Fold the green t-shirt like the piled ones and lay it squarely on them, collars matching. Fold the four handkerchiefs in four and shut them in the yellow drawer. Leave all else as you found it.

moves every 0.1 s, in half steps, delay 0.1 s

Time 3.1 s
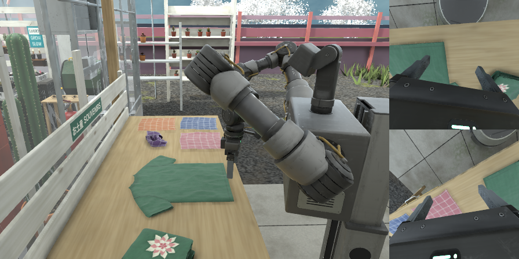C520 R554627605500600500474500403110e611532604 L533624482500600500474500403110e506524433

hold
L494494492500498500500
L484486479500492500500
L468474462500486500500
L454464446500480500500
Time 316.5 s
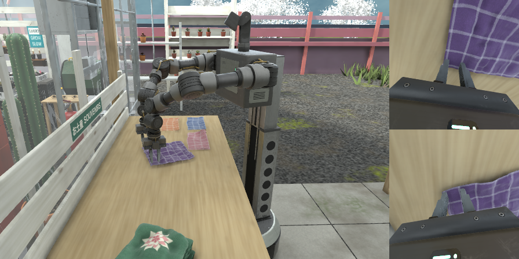C520 R431661625500600500594500534031e449557675 L450661574500600500594500534032e495557548

R543484518 L545484517e508482474
R544490515500500500504 L545490517500500500504e509490476
R547498516 L547498516
R545504517499500498503 L547504516500500500503
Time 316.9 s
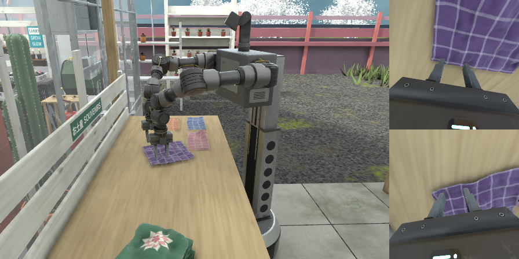C520 R440658629500600500594500534043e447554679 L459658577499600500594501534044e497554543

R545510517 L547510516
R542516516500500500503 L545516517501500497503
R534524513 L537526514
R528532509 L528532509500500500500
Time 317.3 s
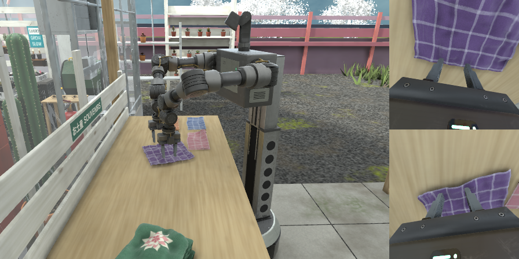C520 R449661632500600500594500534049e446557682 L468661581500600500594500534050e498556541

R518532505 L518532505
R508526503 L508526503
R501516502 L501516502
R500506500
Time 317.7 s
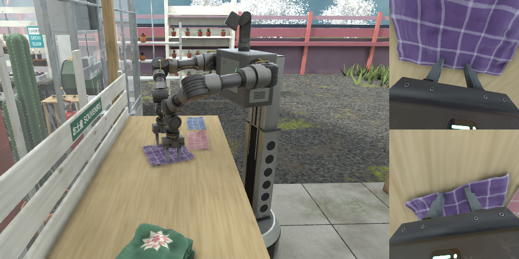C520 R452667633500600500594500534049e447561682 L471667582500600500594500534050e498561541

L500500500
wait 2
R500502500
R500504500 L500504500
R500506500 L500506500
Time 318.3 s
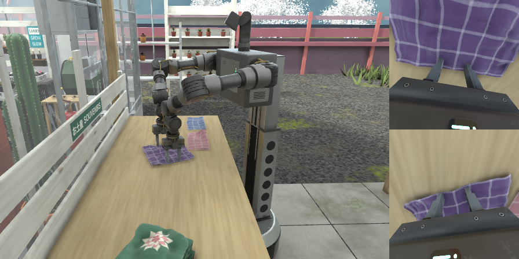C520 R452667633500600500594500534049e447561682 L471667582500600500594500534050e498561541

R500506500 L500506500
R500508500 L500508500
hold
R500506500 L500506500
hold
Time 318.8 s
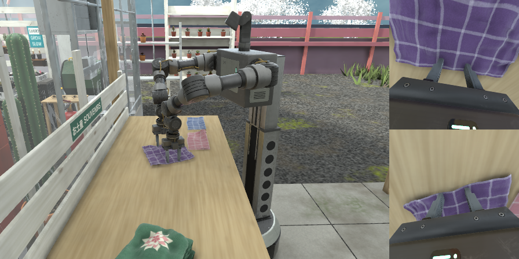C520 R452667633500600500594500534049e447562682 L471667582500600500594500534050e498561541

R500506500500500500494 L500506500500500500494
hold
hold
R500508500
R500508500499500498497 L500506500500500500497
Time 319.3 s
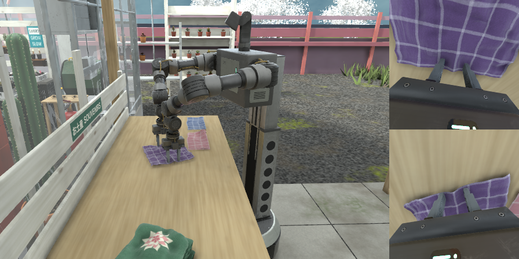C520 R452667633500600500594500534044e447562682 L471667582500600500594500534044e498561541

R500506500
R500506500500500500495 L499506498500500500495
hold
R500508500
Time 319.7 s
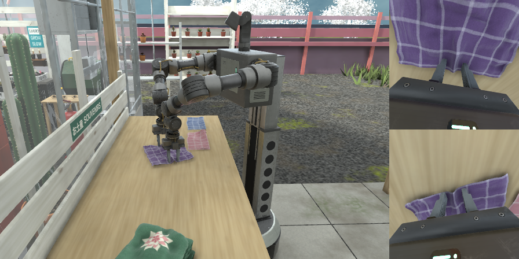C520 R452667633500600500594500534036e447562682 L471667582500600500594500534036e498561541

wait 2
R500506500
R500506500500500500493 L499508498500500500493
hold
R500508500 L499506498
hold
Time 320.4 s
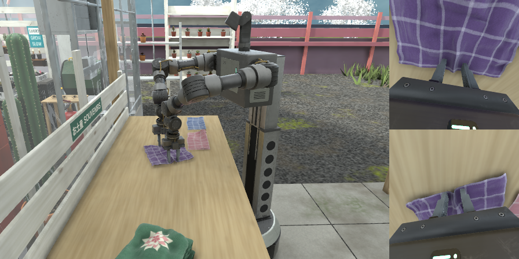C520 R452667633500600500594500534029e447562682 L471667582500600500594500534030e498561541

R500508500501500497497 L499506498500500500497
hold
R498506501500500500495 L499506498500500500495
hold
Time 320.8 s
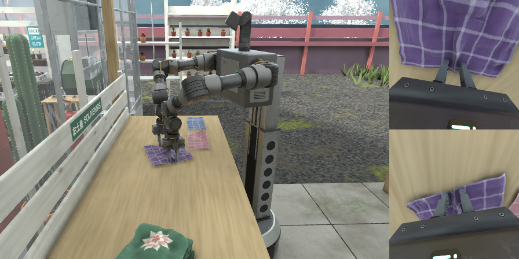C520 R452667633500600500594500534022e447562682 L471667582500600500594500534022e498561541

R501508502
hold
R501508502500500500493 L499508498500500500493
hold
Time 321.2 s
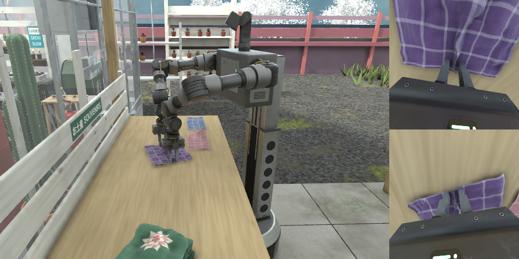C520 R452667633500600500594500534016e447562682 L471667582500600500594500534016e498561541

L499506498
R498506501
R498508501501500497492 L499506498500500500492
R498508501502500499492 L499508498500500500492
L500506500499500498495
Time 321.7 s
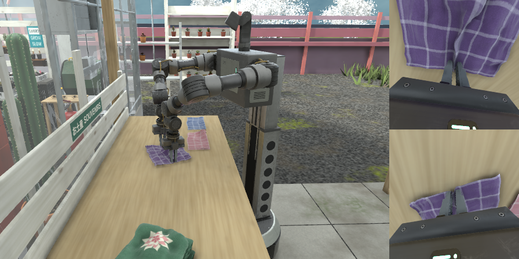C520 R452667633500600500594500534006e447562682 L471667582500600500594500534006e498561541

R501506502500500500495
L500506500500500500500
R501508502 L500508500
hold
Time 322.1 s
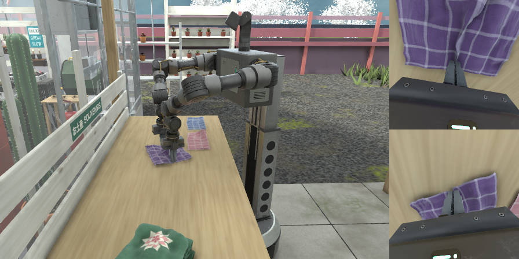C520 R452667633500600500594500534002e447562682 L471667582500600500594500534002e498561541

L500506500
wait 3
R500506500
hold
R500508500
L500508500
hold
L500506500
hold
hold
R500498500 L500496500
R498486501 L500486500
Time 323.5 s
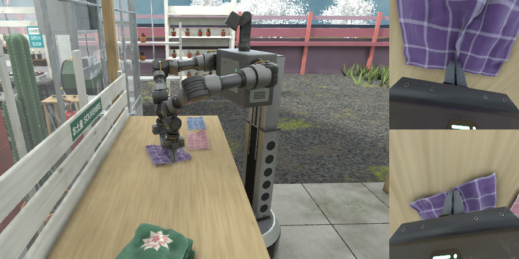C520 R452667633500600500594500534002e447562682 L471667582500600500594500534002e498561541

R498470501 L497468499
R498456501500502500500 L497456499
R498450501 L497450499
R498450501 L497450499
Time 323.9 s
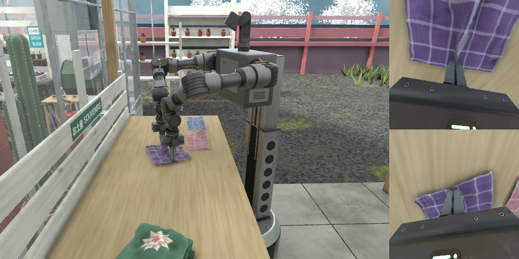C520 R452661633500600500594500534002e446556684 L471661581500600500594500534002e499555539

R493452499 L492452497
R489454496 L488454497
R485454496 L484454494
R482456495 L482456493
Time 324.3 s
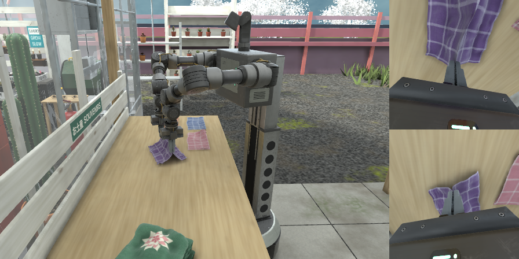C520 R450651633500600500594500534002e446549685 L469651581500600500594500534002e499548539

R477460493e503466497 L478458490
R471462489 L474464490
R466468487 L466468489
R464474488 L464474488
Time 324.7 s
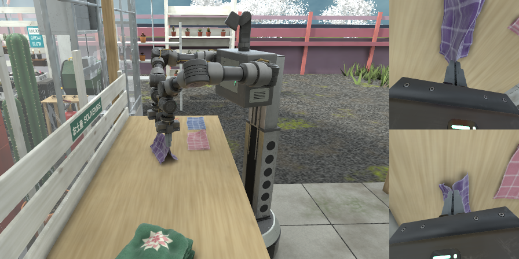C520 R445642631500600500594500534002e446543684 L464642579500600500594500534002e499543539

R467482491 L466482489
R474490492 L474490492
R487496495 L487496495
hold
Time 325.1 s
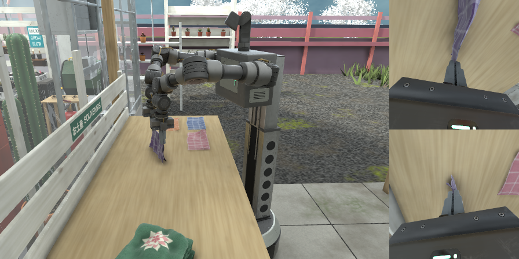C520 R439639629501600500594499533002e447542683 L458639577500600500594500534002e499541541

hold
hold
hold
hold
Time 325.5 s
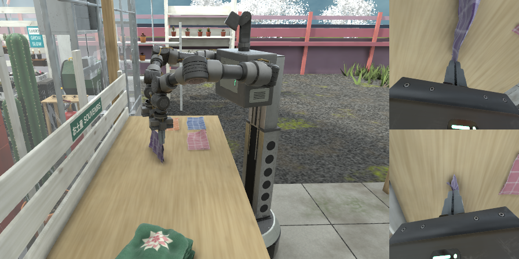C520 R439639629500600500594500534002e447542683 L458639577500600500594500534002e499541541

L500502500
hold
hold
L501500502
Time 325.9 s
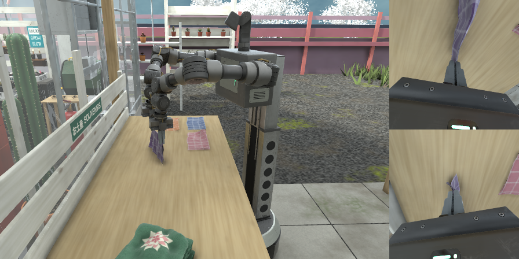C520 R439639629500600500594500534002e447542683 L457639577500600500594500534002e499541541

hold
hold
hold
hold
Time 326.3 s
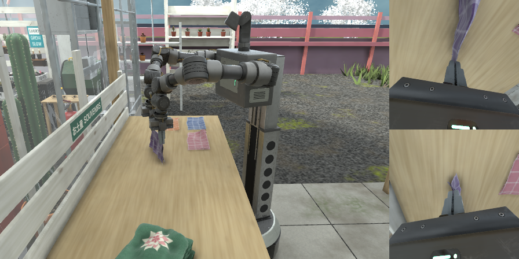C520 R439639629500600500594500534002e447542683 L458639577500600500594500534002e499541541

hold
R505504502499500503500 L505502502499500503500
R511508504497498508500 L512506503496500506500
R520514506495498513500 L521512508496500511500
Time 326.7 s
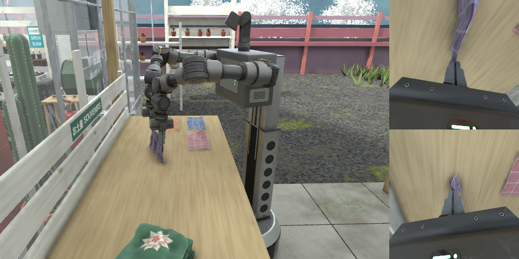C520 R440640629498600499594502534002e447542684 L459640577498600499594502534002e499542540

R530514508494500516500 L529514511496500515500
R535516510494500516500 L534516513495500518500
R536516512494500516500 L536516512494500516500
R534520513496500515500 L534520511496500515500
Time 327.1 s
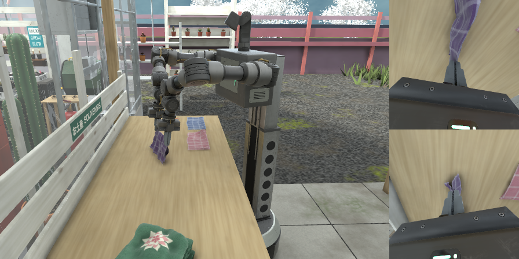C520 R446643631487599495593514534002e446544686 L465643580487599495593514534002e500543538

R532522512496500515500e499510498 L532522512496500515500
R531526510494500516500e501512488 L531524510494500516500
R529526511494500516500 L531524510494500516500
R529526511494500516500 L531526510494500516500
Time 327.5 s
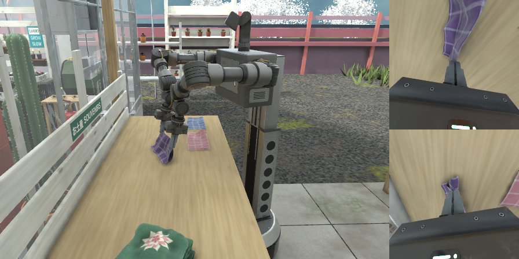C520 R452648633476597491591526533002e446547685 L471648582476597491591526533002e500547538

R529526511496500515500 L528528509494500516500e486522524
R529528511495500518500 L528528509494500516500
R526528510494500520500 L526528508493500518500
R526530510494500520500 L528528509491500519500
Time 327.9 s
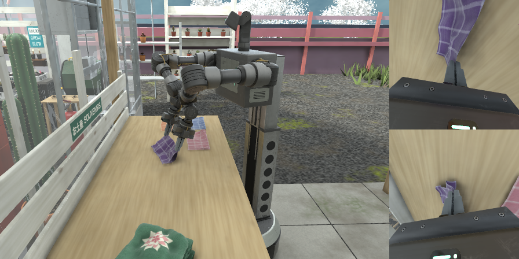C520 R458654636464592487587538532002e447553679 L477654584465593487587538532002e497552544

R526528508494500520500 L528528509492500521500
R526528510494500520500 L526528510492500521500
R526526508493500518500e537532420 L524526509493500518500
R526526508495500518500e545524405 L524526509494500516500e479532590
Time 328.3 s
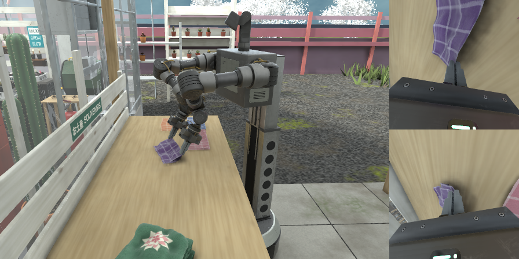C520 R464660638452586482581552529002e452561666 L483659586452586483581551529002e493561556

R524526509496500515500e551530409 L526528508495500513500e483524604
R521524508497500512500 L520522506494500511500
R514518507496502511514 L513514505497500508514
R507508501
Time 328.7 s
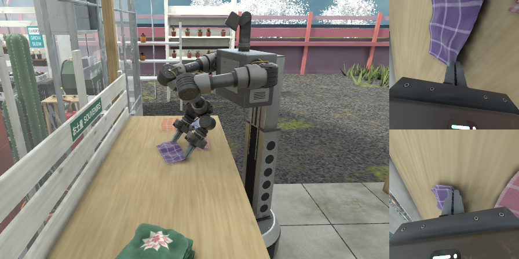C520 R468664639444580479575560528002e462568651 L487664587445581480576558527004e490566573

hold
hold
R501498502
R507494506502500495500 L509496505500498496500
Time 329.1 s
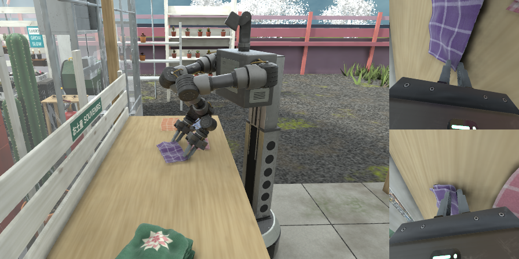C520 R468665639443580479575560527016e463569649 L487664587445581480576559527016e490567573

R514488507503500488500 L518490507502498490500
R518482507505500482500 L523482507506500484500
R521474508508500479500 L520474506508500479500
R518458505510500474500e457432561 L515458504510500474500
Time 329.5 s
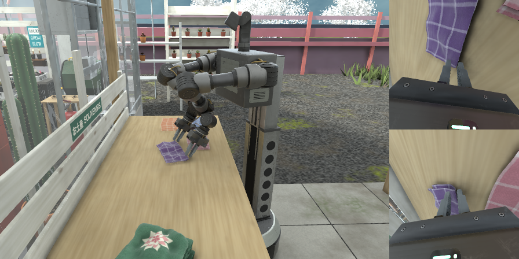C520 R471661641452586483581551529016e458563656 L491661589453587483581550530016e490561567

R512450503511500471500e458424572 L511450504509500472500
R507464501506498480500 L506462504507502482500
R503486501
hold
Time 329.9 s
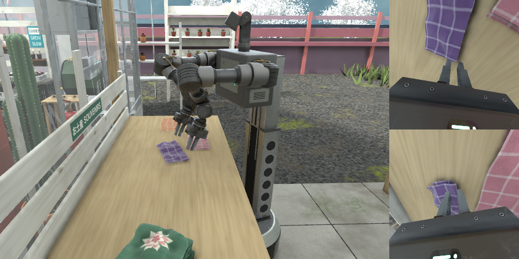C520 R473654641465593487587538532016e452552666 L492654589465593487587537531016e492552557

hold
hold
hold
hold
B495500501
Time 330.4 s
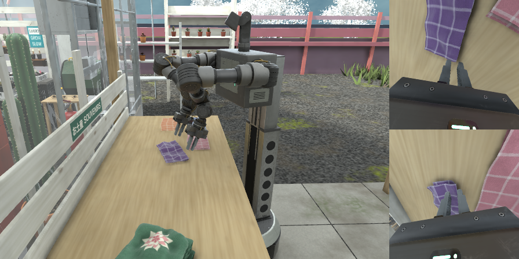C520 R473654641465593487587538532016e452552666 L492654589465593487587537531016e492552556

B486500502
B476500503
B467500504
B458500505
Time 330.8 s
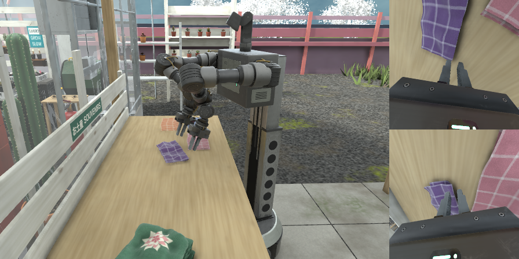C520 R479655643465593487587537532016e460552669 L499654591465593487587537532016e501552559

B451500506
B445500507
B439499508
B435499508
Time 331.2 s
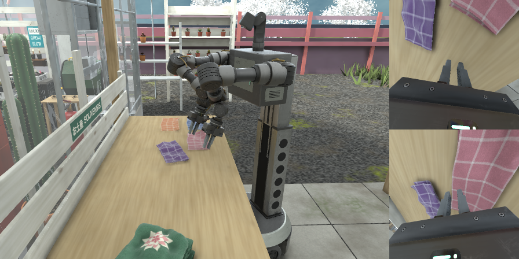C520 R500654649465593486586538534016e482552674 L521654598465593487587537533016e525552566

B432499507
R503498501 B431500506
B431500507
B433499508
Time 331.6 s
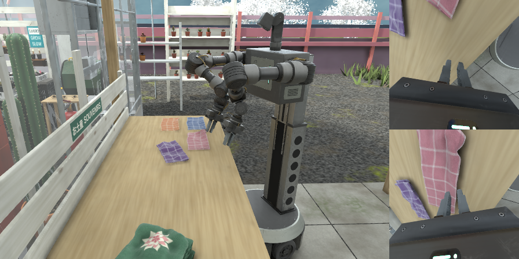C520 R528654658465593485585538536016e510552683 L550654607465593486586537535016e555552575

B437499509
B441500506
B447500504
B455500505
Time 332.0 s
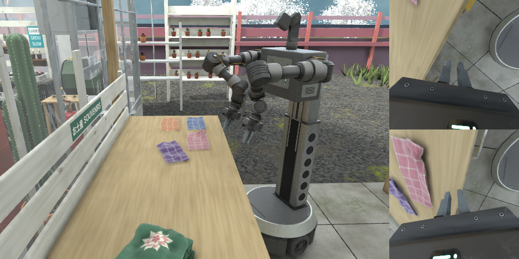C520 R554654666465593485585538538016e533552690 L576654616466593485585538537016e581552584

B462500505
B471500504
B480500503
B490500502
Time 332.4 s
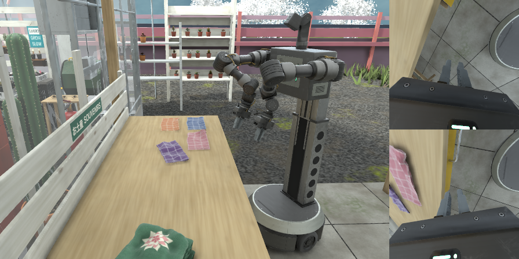C520 R568654671465592484584538539016e545552694 L591654621466593484584538538016e594552589

B494500496
B489500482
B477501465
R505496506 L505496506 B466501450
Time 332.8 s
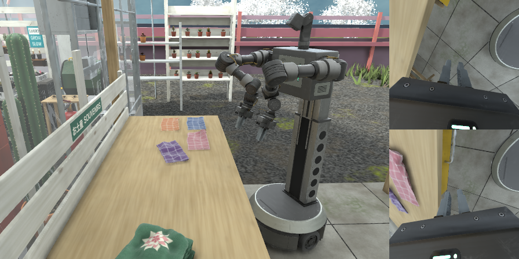C520 R570655675466593486585537536016e550552703 L592654625466593486586537536016e594552595

B457502440
B453503433
R503500501500502500500 L501498502 B451503430
B454503434
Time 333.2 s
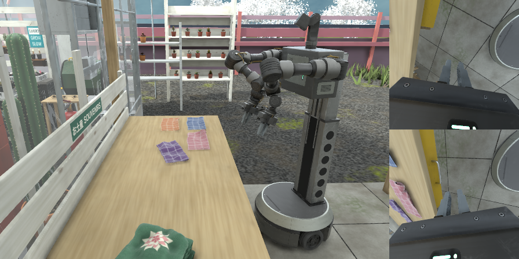C520 R589654702463593492590538520016e574552733 L600654648463593492591537519016e596552618

R498500496 B459502442
B467502453
L498502496 B476501468
R497502497 B488500485
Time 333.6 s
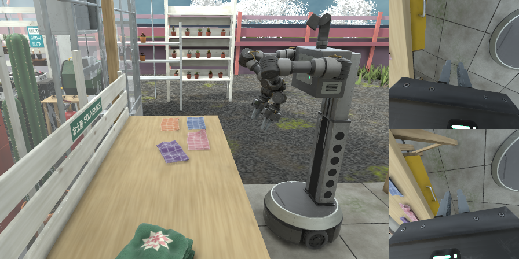C520 R608654722462593498592538504016e596552752 L610653667462593498593538504016e600552636

R493504494 L495504494
hold
hold
R503498501500498500500
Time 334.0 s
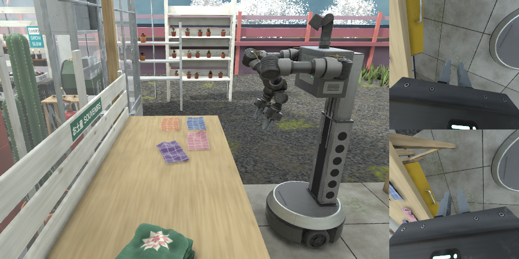C520 R609654722463593499593537503016e597552752 L611654667463593499593537503016e601552636

hold
R503498501
hold
hold
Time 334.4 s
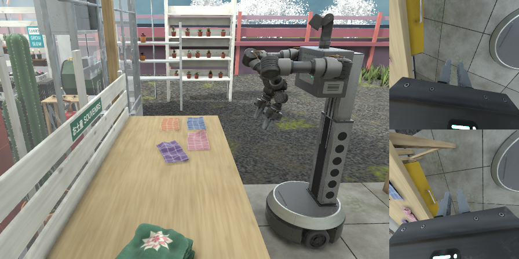C520 R609654722462593498593538503016e597552753 L611654667463593499593537503016e601552636

hold
hold
R496496511502494499500 L495500504499500503500
R488490523505486496504 L488504508501500506500
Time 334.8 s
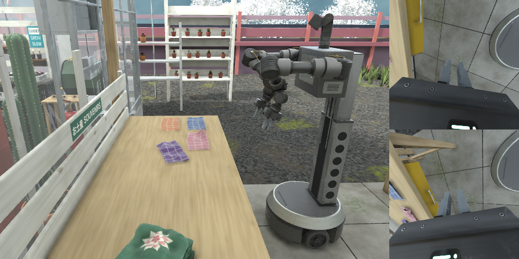C520 R609654722463593498593537504016e597552754 L611654667463593499593538503016e601552636

R479486540506480493500 L479508512500500511500
R473482552507474492506 L472510517499500513503
R469482553509470491500 L470510520498500514500
R468482551509470491503 L468512521500500515500
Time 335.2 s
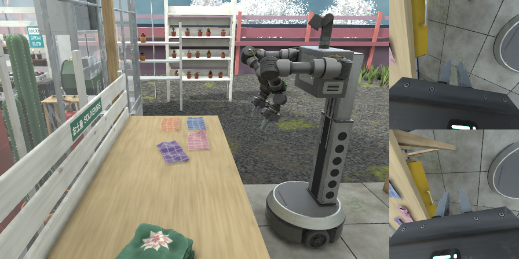C520 R604651731467594498592533520022e597548774 L606656670456590499590544502019e601555641

R465482549509470491500 L465514520500500515500
R462482548509470491500 L462516517500500515500
R461484544509468491500 L461518520500500515500
R460486542509470491505e521480556 L461520522500500515503
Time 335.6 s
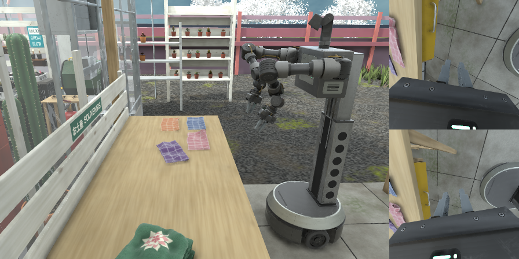C520 R597647741474596498588525541025e601544792 L599659674446584498584554502019e602559646

R458488538509470491500e518476540 L460520524500500515500
R458490534507468492503 L461518522499500513504
R460490529506468493500 L464518518499500513500
R465492524506468493500e512500527 L464516518501500513500e505526506
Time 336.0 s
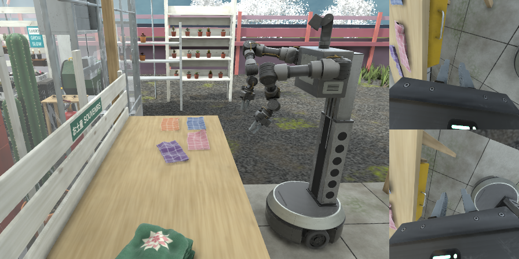C520 R588645748480598498577517561033e605540800 L591663678438579498579562502023e603564650

R466494522506468493500 L467518519500500511500e504530500
R466494522504468494505 L466518517500500511500e504538489
R465492520504468494500 L466520517500500511500e506542489
R465494520504468494503e505504511 L464520518500500511503e506544484
